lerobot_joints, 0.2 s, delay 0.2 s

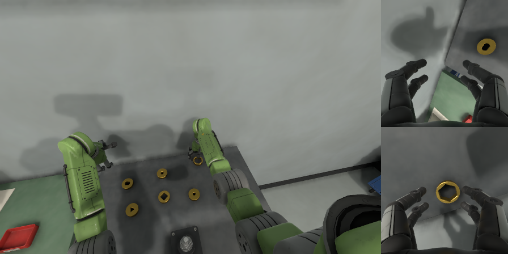R joints -3 25 32 37 142 114 76, 624 -168 45, 1 0 -100, 35 94 0, 70, tips 18 -43 147, 18 42 147, -18 42 147, -18 -42 146. L joints 11 -3 49 79 140 118 146, 606 302 199, 49 10 -87, -82 -27 -50, 70, tips 18 43 147, 18 -43 146, -18 -43 146, -18 43 146. Torso joints 819. Base. Camera 115 -15 791, 71 -14 -69, -19 -98 0
{"right_j1.pos": -3.0, "right_j2.pos": 25.4, "right_j3.pos": 31.8, "right_j4.pos": 36.9, "right_j5.pos": 142.3, "right_j6.pos": 114.3, "right_j7.pos": 75.7, "right_grip.pos": 55, "right_thumb_x.pos": 18.4, "right_thumb_y.pos": -43.1, "right_thumb_z.pos": 146.7, "right_index_x.pos": 18.4, "right_index_y.pos": 42.4, "right_index_z.pos": 146.6, "right_middle_x.pos": -18.4, "right_middle_y.pos": 42.4, "right_middle_z.pos": 146.6, "right_ring_x.pos": -18.4, "right_ring_y.pos": -42.5, "right_ring_z.pos": 146.4, "left_j1.pos": 11.3, "left_j2.pos": -2.5, "left_j3.pos": 49.2, "left_j4.pos": 79.2, "left_j5.pos": 140.3, "left_j6.pos": 117.8, "left_j7.pos": 146.4, "left_grip.pos": 56, "left_thumb_x.pos": 18.4, "left_thumb_y.pos": 43.1, "left_thumb_z.pos": 146.6, "left_index_x.pos": 18.4, "left_index_y.pos": -43.1, "left_index_z.pos": 146.3, "left_middle_x.pos": -18.4, "left_middle_y.pos": -43.1, "left_middle_z.pos": 146.3, "left_ring_x.pos": -18.4, "left_ring_y.pos": 43.1, "left_ring_z.pos": 146.3, "t1.pos": 818.9, "forward.pos": 0.0, "left.pos": 0.0, "turn_left.pos": 0.0}

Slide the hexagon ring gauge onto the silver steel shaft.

{"right_j1.pos": -3.8, "right_j2.pos": 28.3, "right_j3.pos": 26.3, "right_j4.pos": 35.3, "right_j5.pos": 145.1, "right_j6.pos": 108.9, "right_j7.pos": 79.4, "right_grip.pos": 33, "right_thumb_x.pos": 18.4, "right_thumb_y.pos": -29.3, "right_thumb_z.pos": 146.8, "right_index_x.pos": 18.4, "right_index_y.pos": 28.9, "right_index_z.pos": 146.6, "right_middle_x.pos": -18.4, "right_middle_y.pos": 28.9, "right_middle_z.pos": 146.6, "right_ring_x.pos": -18.4, "right_ring_y.pos": -30.0, "right_ring_z.pos": 146.4, "left_j1.pos": 11.2, "left_j2.pos": -2.5, "left_j3.pos": 49.2, "left_j4.pos": 79.2, "left_j5.pos": 140.3, "left_j6.pos": 117.8, "left_j7.pos": 146.4, "left_grip.pos": 56, "left_thumb_x.pos": 18.4, "left_thumb_y.pos": 43.9, "left_thumb_z.pos": 146.4, "left_index_x.pos": 18.4, "left_index_y.pos": -43.3, "left_index_z.pos": 146.1, "left_middle_x.pos": -18.4, "left_middle_y.pos": -43.3, "left_middle_z.pos": 146.1, "left_ring_x.pos": -18.4, "left_ring_y.pos": 43.3, "left_ring_z.pos": 146.1, "t1.pos": 818.9, "forward.pos": -0.1, "left.pos": 0.0, "turn_left.pos": 0.0}
